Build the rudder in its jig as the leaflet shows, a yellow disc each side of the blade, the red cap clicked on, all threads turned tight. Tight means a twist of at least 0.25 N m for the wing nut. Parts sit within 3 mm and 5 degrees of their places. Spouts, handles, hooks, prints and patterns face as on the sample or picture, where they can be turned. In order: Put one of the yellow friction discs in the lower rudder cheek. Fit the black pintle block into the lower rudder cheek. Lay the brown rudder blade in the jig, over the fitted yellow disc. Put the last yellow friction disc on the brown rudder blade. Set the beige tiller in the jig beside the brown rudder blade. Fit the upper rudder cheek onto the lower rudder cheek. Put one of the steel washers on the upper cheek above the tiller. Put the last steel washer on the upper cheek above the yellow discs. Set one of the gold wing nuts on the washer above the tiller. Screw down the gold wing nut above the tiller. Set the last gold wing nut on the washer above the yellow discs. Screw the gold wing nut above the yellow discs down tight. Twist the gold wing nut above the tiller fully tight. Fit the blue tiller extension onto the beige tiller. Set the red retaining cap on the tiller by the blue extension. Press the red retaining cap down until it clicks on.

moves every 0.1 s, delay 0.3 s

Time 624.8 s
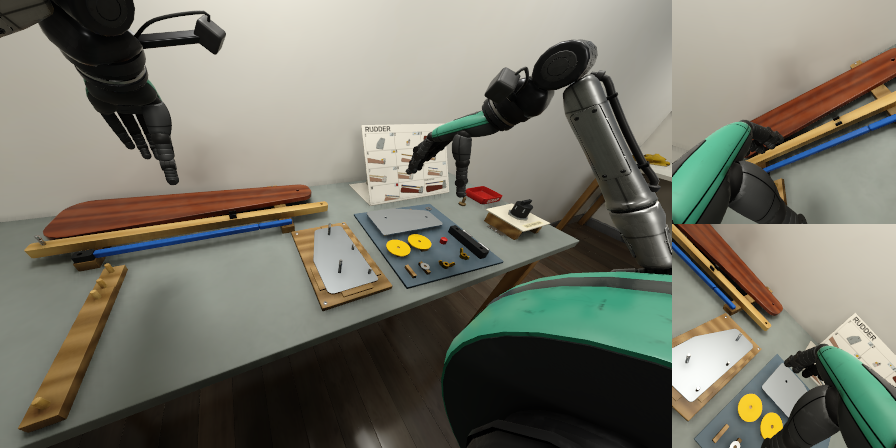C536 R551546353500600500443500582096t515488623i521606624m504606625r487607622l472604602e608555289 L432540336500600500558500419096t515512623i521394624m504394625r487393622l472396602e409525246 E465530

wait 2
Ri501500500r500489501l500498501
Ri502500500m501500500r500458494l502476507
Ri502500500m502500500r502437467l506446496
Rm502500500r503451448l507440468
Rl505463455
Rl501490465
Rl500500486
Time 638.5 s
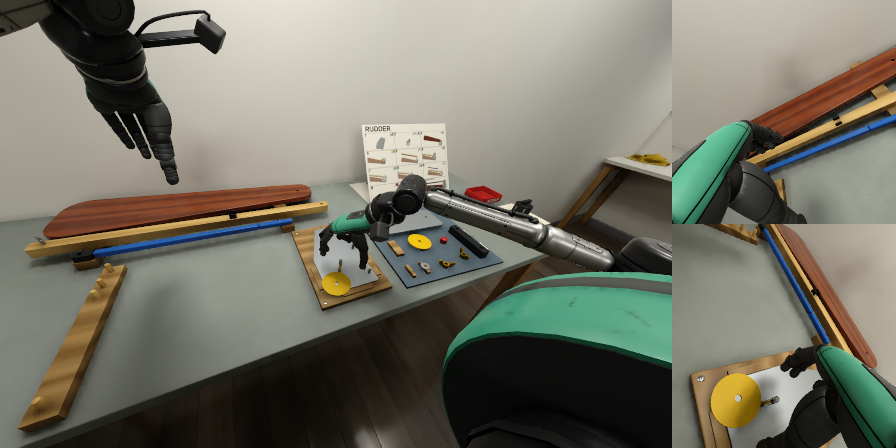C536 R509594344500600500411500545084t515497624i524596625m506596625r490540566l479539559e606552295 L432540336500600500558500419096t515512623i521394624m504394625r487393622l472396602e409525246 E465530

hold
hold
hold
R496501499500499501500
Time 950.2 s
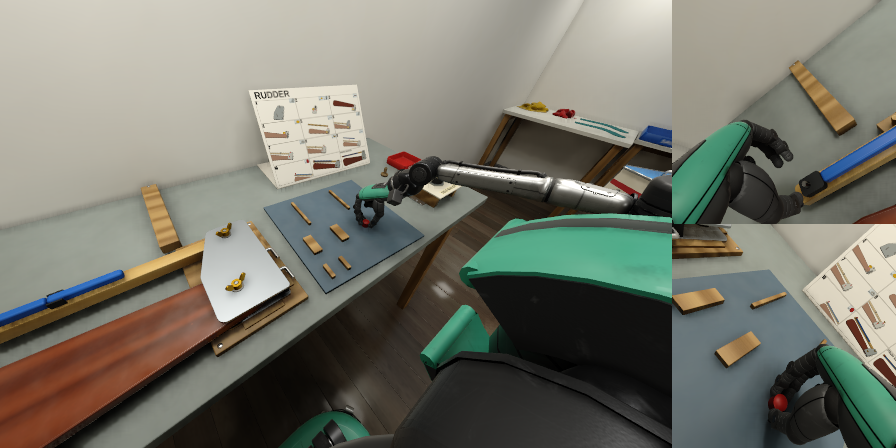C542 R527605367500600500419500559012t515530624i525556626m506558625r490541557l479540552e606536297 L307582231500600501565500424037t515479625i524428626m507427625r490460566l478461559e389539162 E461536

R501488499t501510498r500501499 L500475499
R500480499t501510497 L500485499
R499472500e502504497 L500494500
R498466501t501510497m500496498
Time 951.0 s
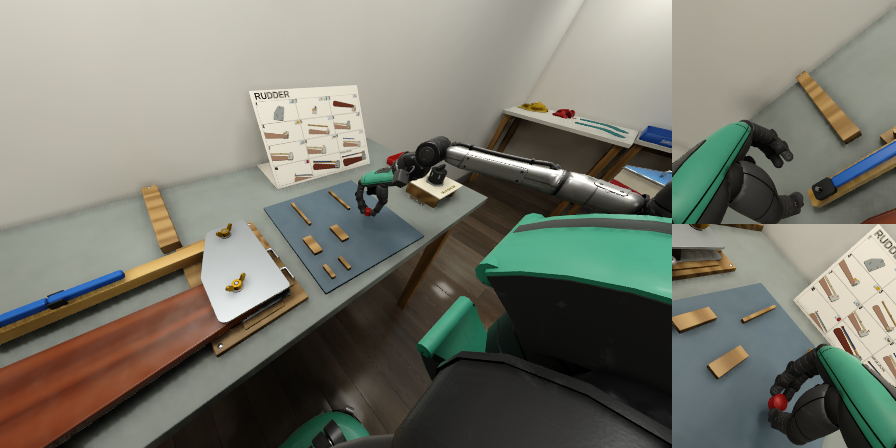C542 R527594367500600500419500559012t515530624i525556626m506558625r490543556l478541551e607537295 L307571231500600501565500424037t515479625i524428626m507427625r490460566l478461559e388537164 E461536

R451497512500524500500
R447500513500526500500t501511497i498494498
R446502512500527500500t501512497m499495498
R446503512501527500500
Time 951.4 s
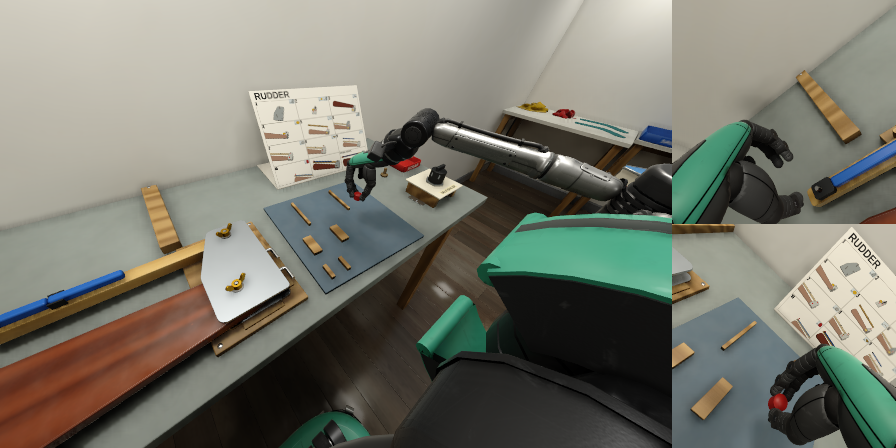C542 R515583369500600500432500573012t515530624i525556626m507558625r490543556l478541551e601537303 L307571231500600501565500424037t515479625i524428626m507427625r490460566l478461559e388537164 E461536

R446502512501527500500
R446502512500527500500i498493498e434500531
R446502512500527500500e430498524
R450502511501525500500
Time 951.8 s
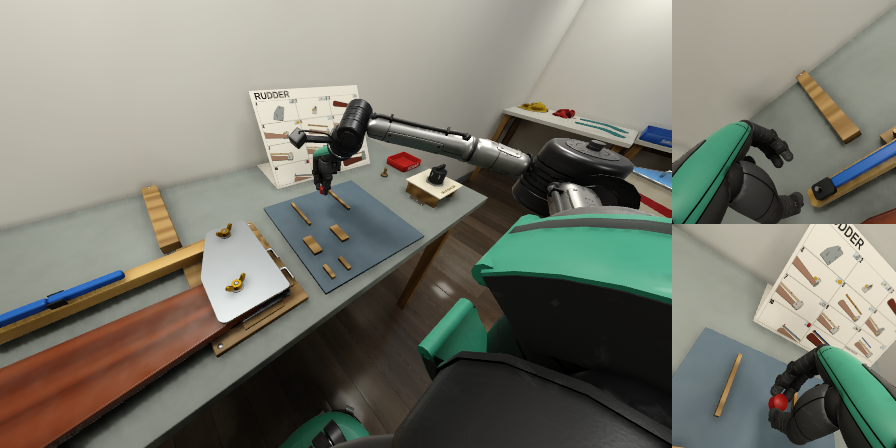C542 R492584375500600500466501594012t515530624i524556626m506558625r490543556l478541551e582538321 L307571231500600501565500424037t515479625i524428626m507427625r490460566l478461559e388537164 E461536

R456502509501522500500
R469502506501516500500
R480501504501510500500
R491500502500505500500
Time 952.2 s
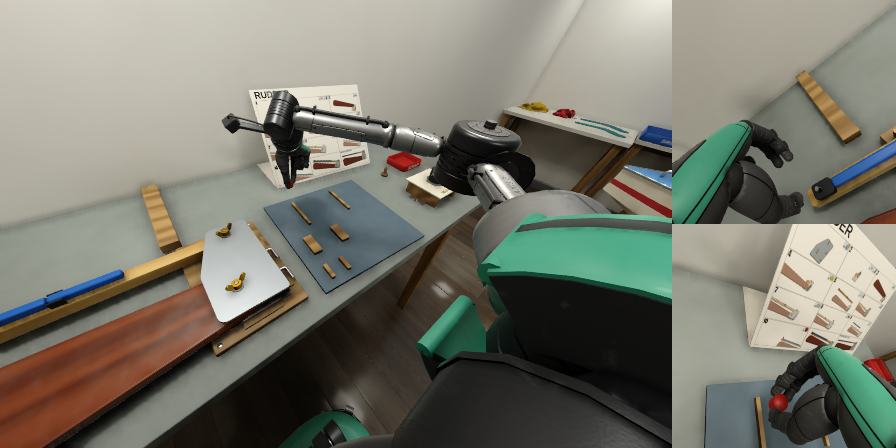C542 R470584380500600500505501600012t515530624i524556626m506558625r490543556l478541551e552537332 L307571231500600501565500424037t515479625i524428626m507427625r490460566l478461559e389537163 E461536

hold
hold
hold
hold
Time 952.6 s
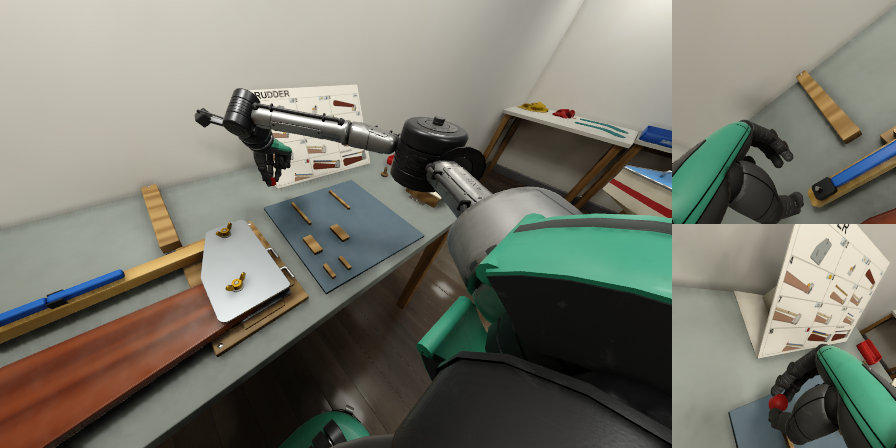C542 R460585382500600500522500598012t515530624i524556626m506558625r490543556l478541551e537538332 L307571231501600501565500424037t515479625i524428626m507427625r490460566l478461559e389537164 E461536

B500500503
B501501513
B503502526
B504504540
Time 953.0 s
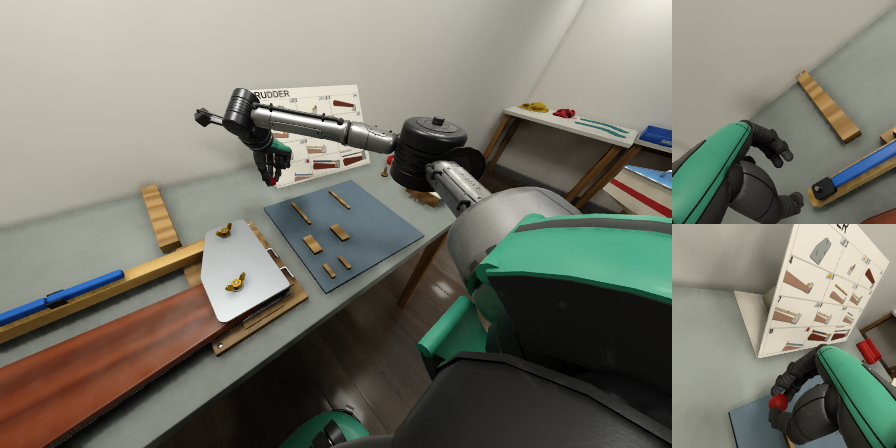C542 R460585382500600500522500598012t515530624i524556626m506558625r490543556l478541551e537538332 L307571231501600501565500424037t515479625i524428626m507427625r490460566l478461559e388537164 E461536

B505505551
B505506561
L500500499500500500500 B506507568
B506507572
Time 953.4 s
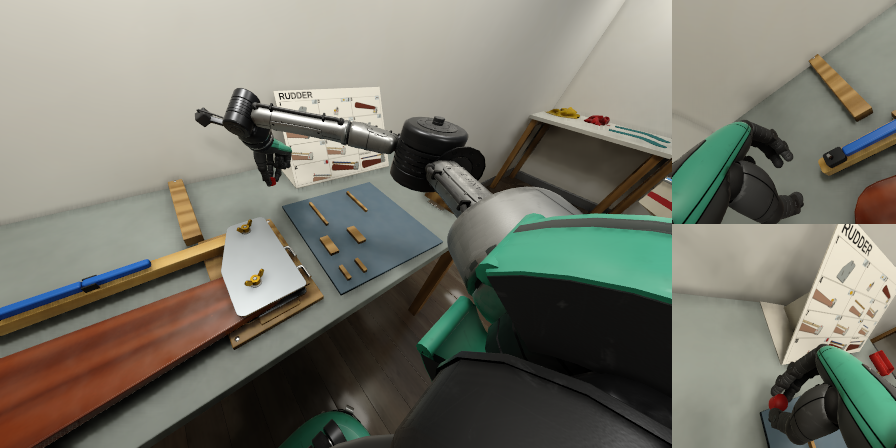C542 R460585382500600500522500598012t515530624i524556626m506558625r490543556l478541551e540538331 L307570231500600501565500424037t515479625i524428626m507427625r490460566l478461559e387537166 E461536

B507507574
B506507573
B506507569
B506506562
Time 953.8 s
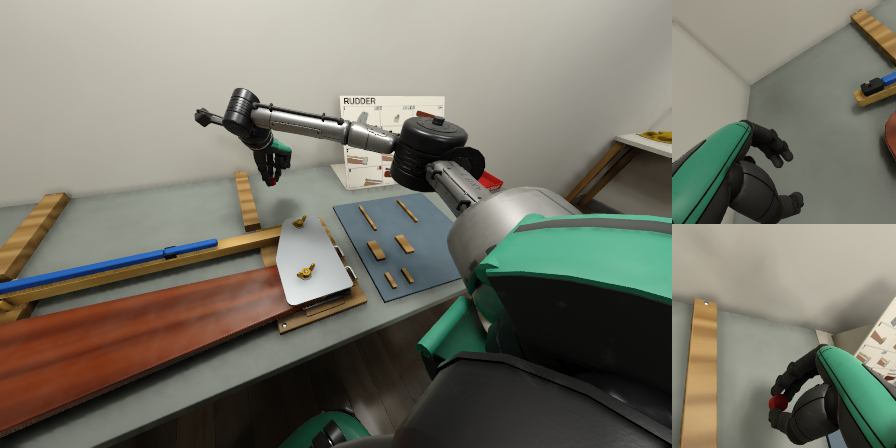C542 R460585382500600500522500598012t515530624i524556626m506558625r490543556l478541551e537538332 L307571231500600501565500424037t515479625i524428626m507427625r490460566l478461559e388537164 E461536

Rt500512497i499493497m500496499 B505505553
B504504542
B503503530
B501502516
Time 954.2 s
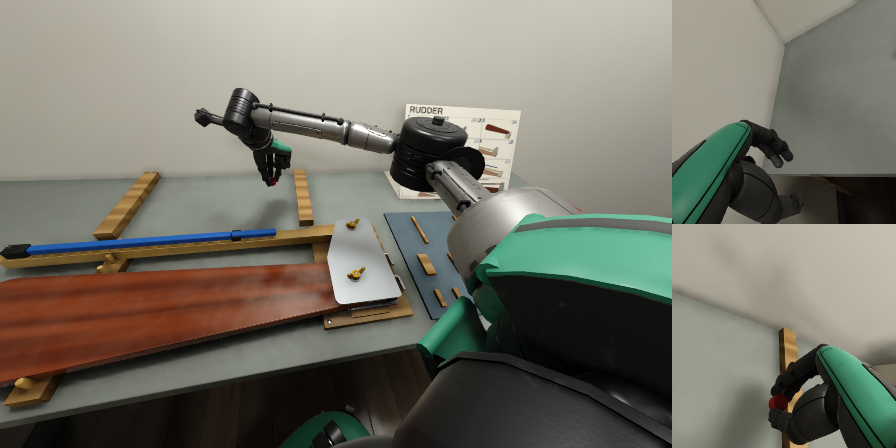C542 R460584382500600500522500598012t515530624i524556626m506558625r490543556l478541551e537538332 L307571231501600501565500424037t515479625i524428626m507427625r490460566l478461559e389537164 E461536

B501501508
B502500512
B504499526
Rt503512497m500495498 B507499540
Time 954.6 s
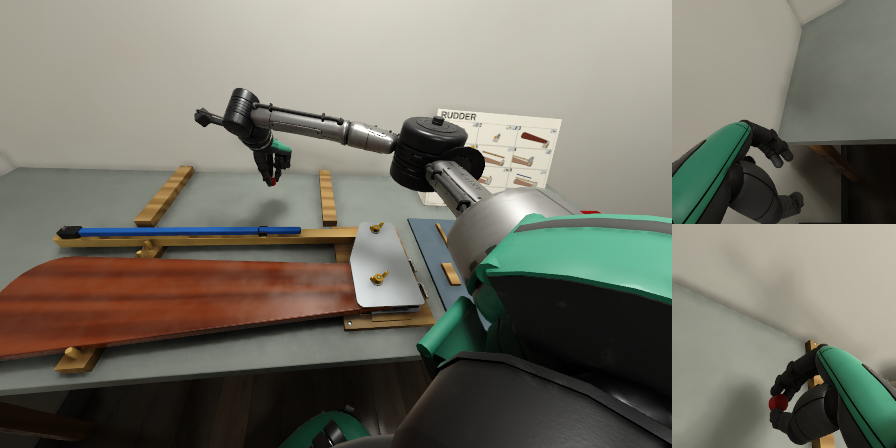C542 R460585382500600500522500598012t513531624i524556625m506559626r490543556l478541551e537538332 L307571231501600501565500424037t515479625i524428626m507427625r490460566l478461559e389537164 E461536

B509499551
B511500560
B512500568
B513499572
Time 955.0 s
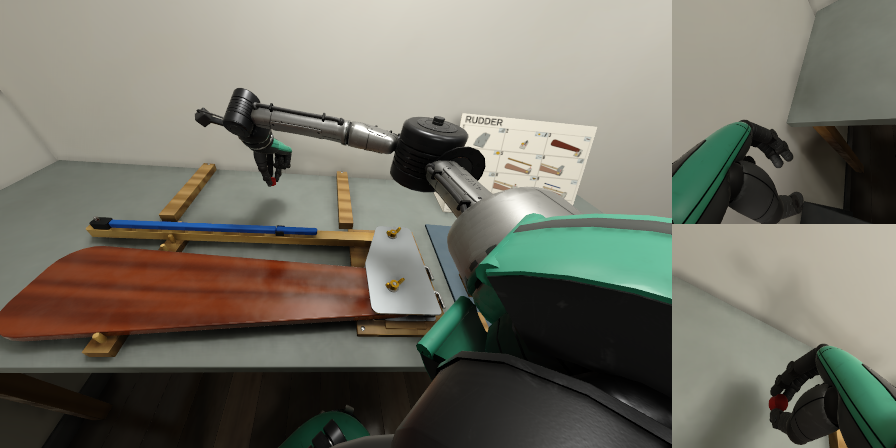C542 R460584382500600500522500598012t513531624i524556625m506559626r490543556l478541551e536538332 L307570231500600501565500424037t515479625i524428626m507427625r490460566l478461559e388537164 E461536

B512499574
B512499573
B512499569
B511499562
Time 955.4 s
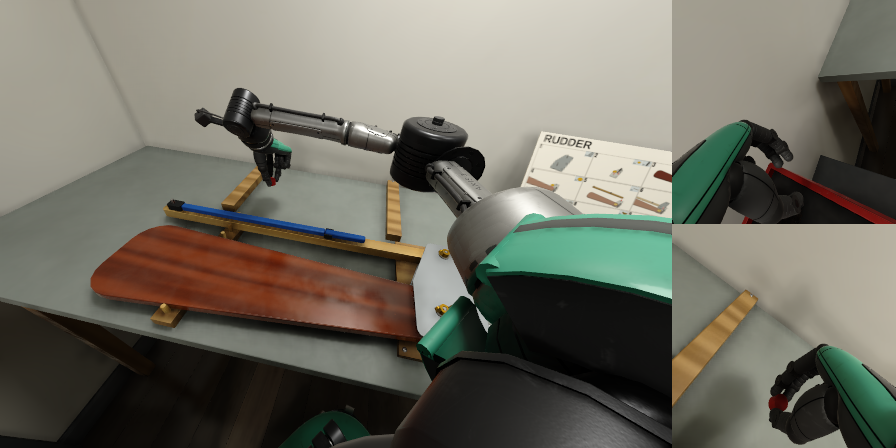C542 R460585382500600500522500598012t514531624i524556625m506559626r490543556l478541551e541538331 L307571231501600501565500424037t515479625i524428626m507427625r490460566l478461559e388537166 E461536

B509500553
B507500542
B505499530
B503499516
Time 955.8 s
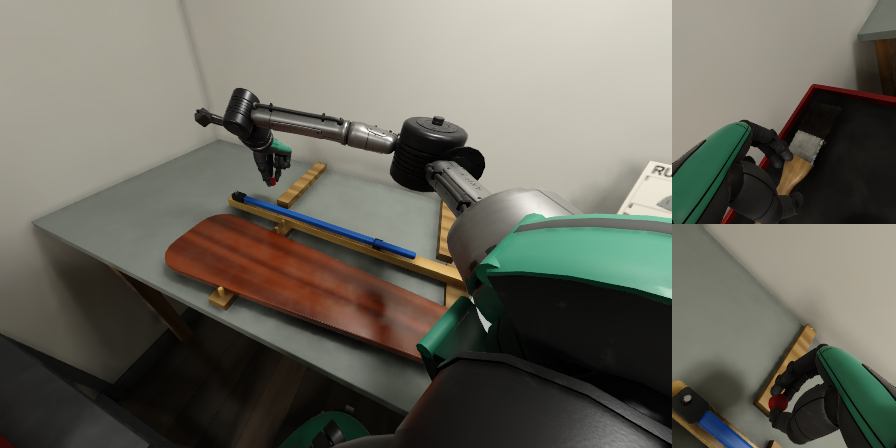C542 R460585382500600500522500598012t514531624i524556625m506559626r490543556l478541551e540538331 L307571231501600501565500424037t515479625i524428626m507427625r490460566l478461559e388537165 E461536

hold
hold
hold
hold
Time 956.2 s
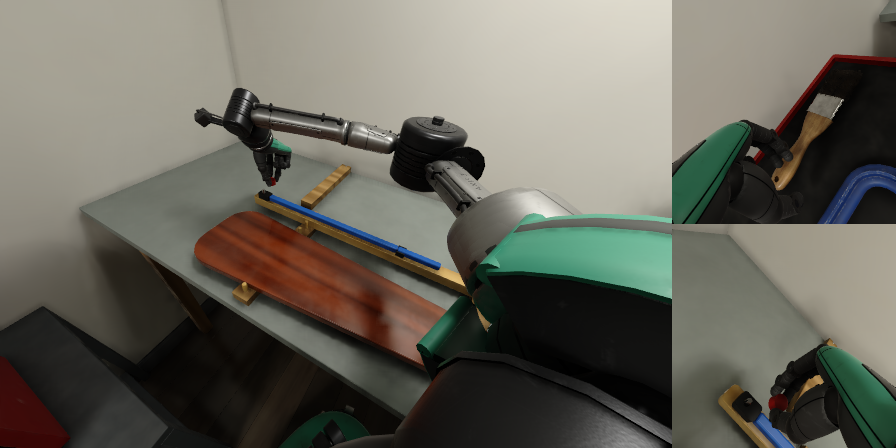C542 R460584382500600500522500598012t514531624i524556625m506559626r490543556l478541551e537538332 L307571231501600501565500424037t515479625i524428626m507427625r490460566l478461559e389537164 E461536

R495498499500499500500t503512497
R490499499
R492505499500499500500
R496512499
